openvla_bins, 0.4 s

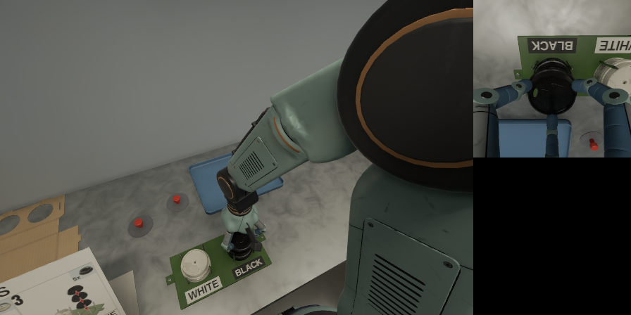R 8 220 608, 0 70 71, -100 -7 7, 65, tips 0 -41 146, 35 20 146, -35 20 146. Base. Camera 685, 0 -70 -71

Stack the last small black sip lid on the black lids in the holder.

128 150 148 128 128 128 90 128 126 128 130 129 129 126 129 129 128 128 128
